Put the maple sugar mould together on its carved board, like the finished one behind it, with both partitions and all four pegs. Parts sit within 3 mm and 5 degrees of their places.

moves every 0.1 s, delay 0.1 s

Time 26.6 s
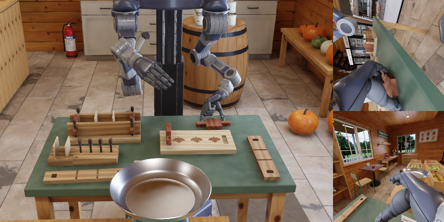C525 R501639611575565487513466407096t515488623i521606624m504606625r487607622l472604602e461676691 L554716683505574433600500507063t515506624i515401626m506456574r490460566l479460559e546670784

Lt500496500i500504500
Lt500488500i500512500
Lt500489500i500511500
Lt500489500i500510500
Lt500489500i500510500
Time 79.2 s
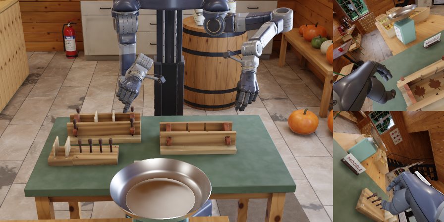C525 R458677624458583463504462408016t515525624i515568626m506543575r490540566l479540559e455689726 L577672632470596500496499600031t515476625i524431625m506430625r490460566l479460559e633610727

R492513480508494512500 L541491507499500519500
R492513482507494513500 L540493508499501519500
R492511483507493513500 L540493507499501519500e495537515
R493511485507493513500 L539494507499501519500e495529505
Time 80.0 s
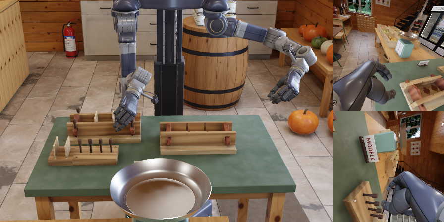C525 R452688610434570472532492405016t515525624i515568626m506543575r490540566l479540559e456687714 L610666637425566498497499600031t515476625i524431625m506430625r490460566l479460559e630636739

R495511498504496508500 L507503502
R495512498503497505500 L501501501
R493514499
R492516499
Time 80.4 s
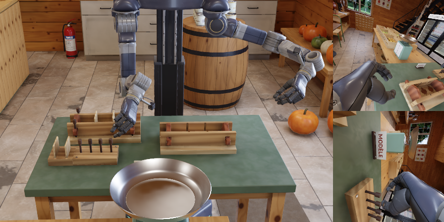C525 R450693608428564472537502407016t515525624i515568626m506543575r490540566l479540559e456687715 L613667637421562499498499600031t515476625i524431625m506430625r490460566l479460559e629638737

R493516499
R494514499
R496508499
hold
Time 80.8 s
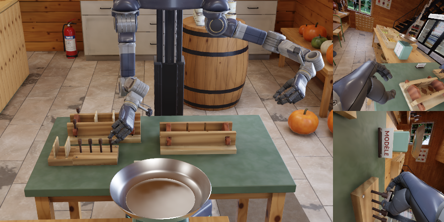C525 R447699607428564473537502407016t515525624i515568626m506543575r490540566l479540559e455687716 L613667637421562499498499600031t515476625i524431625m506430625r490460566l479460559e629638737

hold
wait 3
R498499501 L498499501
hold
L498499501
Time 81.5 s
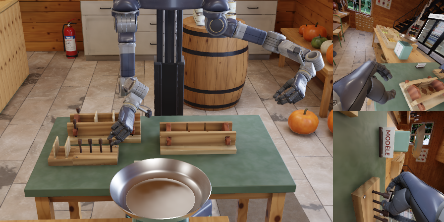C525 R447699607428564472537502407016t515525624i515568626m506543575r490540566l479540559e455687716 L613667637422562499498499600031t515476625i524431625m506430625r490460566l479460559e629638737

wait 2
Rt500504500i500495500
Rt500505500
Rt500505500i500494500
Rt500504500i500494500
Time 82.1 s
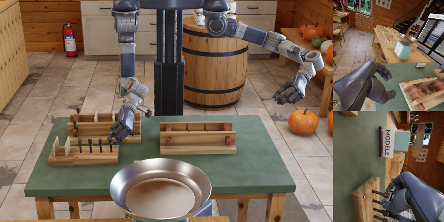C525 R447699607428564472537502407010t515529624i515564626m506543575r490540566l479540559e455687716 L613667637422562499498499600031t515476625i524431625m506430625r490460566l479460559e629638737

Rt500504500i501494500
Rt500504500i501494500
Rt500501500i500497499
Rt500505499i500494498m500500498r500500499l500500499
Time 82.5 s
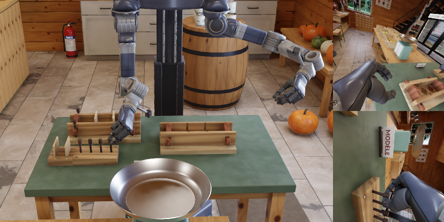C525 R447699607428564472537502407004t515532625i516559626m506543575r490540566l479540559e455687716 L613667637422562499498499600031t515476625i524431625m506430625r490460566l479460559e629638737

R499498501t501506498i501494498m500500497r500500497l500500497
R499490501t501508498i501493498m500500497
R499481501m500500497r500500497l500500498
R502475502m500500497r500500497l500500498
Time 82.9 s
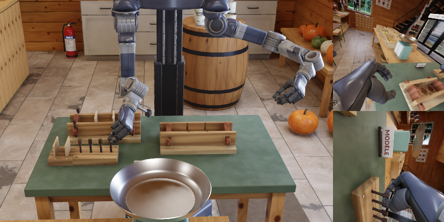C525 R447696607428564472537502407003t515532624i516558626m506544572r490540563l479540556e455687715 L613667637422562499498499600031t515476625i524431625m506430625r490460566l479460559e629638737

R507473504500498499500m500500497r500500497l500501498
R520474507500492499500
R533477510500488500500t501507498m500500497r500501498l500501499
R541481513500485500500
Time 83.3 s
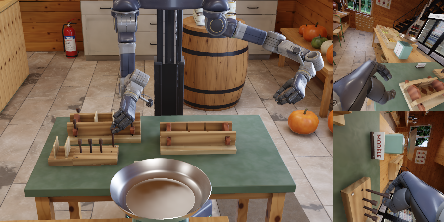C525 R451687608430565469542501409004t515532625i516558626m506544569r490540560l478541554e456686713 L613667637422562499498499600031t515476625i524431625m506430625r490460566l479460559e629638737

R544484513499484500500
R546486513499484500500
R546487513500483499500
R545489513500483499500
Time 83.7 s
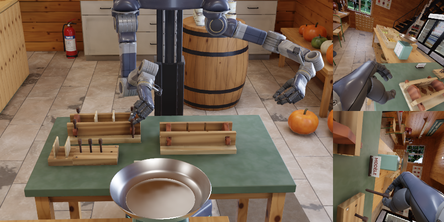C525 R471679613439564453562501422004t515532624i516558626m507544566r490541559l478541554e457687714 L613667637421562499498499600031t515476625i524431625m506430625r490460566l479460559e629638737

R545491513500483500500
R545494513500483500500
R543497513500484499500
R533504510500488499500
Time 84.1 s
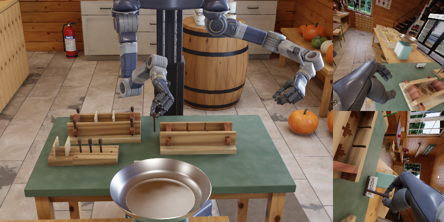C525 R495675618456564437582501443004t515532624i516558626m507544566r490541559l478541554e458686713 L613667637422562499498499600031t515476625i524431625m506430625r490460566l479460559e629638737

R521512507500492499500
R510517504500496500500
R502515502
R499509501
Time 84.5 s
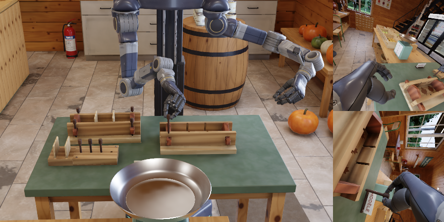C525 R504680620463564433587500451004t515532624i516558626m507544566r490541559l478541554e458687715 L613667637422562499498499600031t515476625i524431625m506430625r490460566l479460559e629638737

R498503501500500499500
hold
hold
R500501502500500501500
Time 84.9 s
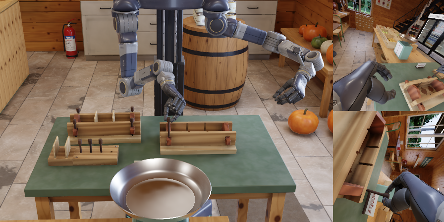C525 R503682620463564433587500451004t515532624i516558626m507544566r490541559l478541554e457687716 L613667637422562499498499600031t515476625i524431625m506430625r490460566l479460559e629638737

R500502504
R500503504
R499503502
R499504501
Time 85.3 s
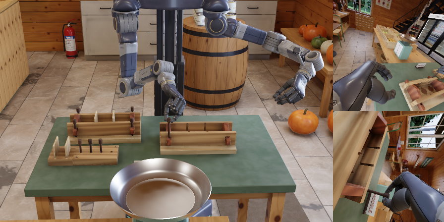C525 R504683621462564433587501451004t515532624i516558626m507544566r490541559l478541554e457687717 L613667637422562499498499600031t515476625i524431625m506430625r490460566l479460559e629638737

R499505501
R499506501
R499505501
R499503501
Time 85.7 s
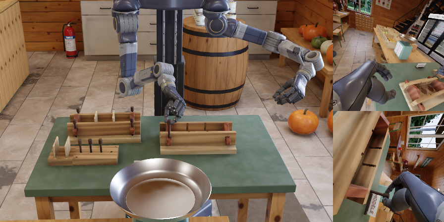C525 R504686621462564433587501451004t515532624i516558626m507544566r490541559l478541554e457688718 L613667637422562499498499600031t515476625i524431625m506430625r490460566l479460559e629638737

hold
hold
hold
R499505501
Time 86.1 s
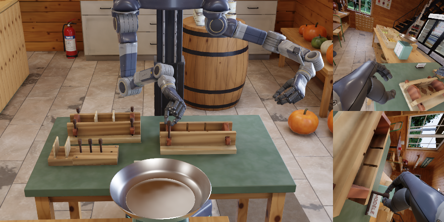C525 R504687621462564433587501451004t515532624i516558626m507544566r490541559l478541554e457688719 L613667637422562499498499600031t515476625i524431625m506430625r490460566l479460559e629638737

R499511501
R498514501
R498513501
R499512501
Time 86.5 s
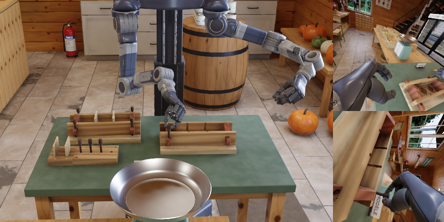C525 R504691621462564433587501451004t515532624i516558626m507544566r490541559l478541554e456688721 L613667637422562499498499600031t515476625i524431625m506430625r490460566l479460559e629638737

R499511501
R499506501
hold
hold
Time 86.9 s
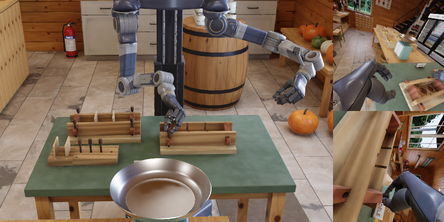C525 R504695621462564433587501451004t515532624i516558626m507544566r490541559l478541554e455689723 L613667637422562499498499600031t515476625i524431625m506430625r490460566l479460559e629638737

Rt501505499i501495499
Rt500502500i500498500
R499498501t500499500i500501500
Rt500498500i500502500
Rt500497499i500503499
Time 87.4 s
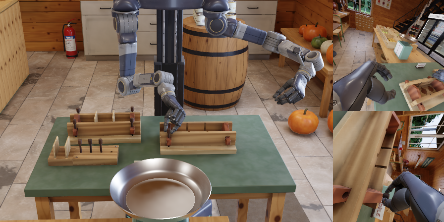C525 R504695621462564433587501451005t515531625i516559626m507544566r490541559l478541554e455689723 L613667637422562499498499600031t515476625i524431625m506430625r490460566l479460559e629638737

R499498501t500496500i499504500
R501491504t500494500i499509500m500500502r500500502l500500502
R502483506t500496500m500501504r500499505
R501477507501500500500t500498500
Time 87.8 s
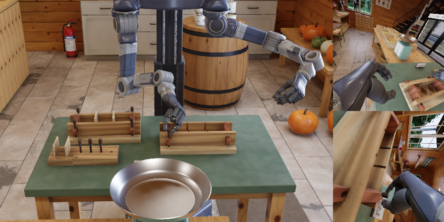C525 R504692622462564433587501452014t515526624i515566626m507544568r490541560l478541555e456688722 L613667637422562499498499600031t515476625i524431625m506430625r490460566l479460559e629638737

R496477506502500500500m500501503r500499504l500500502
R481481502502500499500
R464487497503500498500m500500502
R454493494l501498502
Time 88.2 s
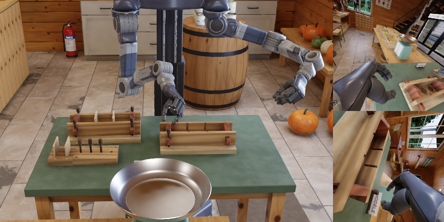C525 R499684623463566435588501452017t515525624i515569626m507545571r491540565l478541557e455688720 L613667637421562499498499600031t515476625i524431625m506430625r490460566l479460559e629638737

R449496492502500499500m500500502l501498502
R448498491502500499500
R448500491502500499500m499499501
R449501491502500499500
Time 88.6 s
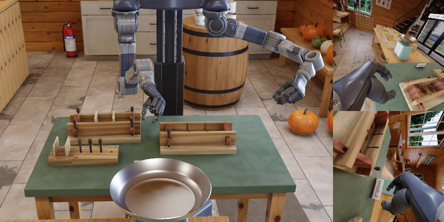C525 R480682620464569437588501452017t515525624i515569626m507545573r491540565l479539559e454688722 L613667637422562499498499600031t515476625i524431625m506430625r490460566l479460559e629638737

R449502490502500499500m500499501
R448504489502500499500
R449505489502500499500
R451507490502500499500
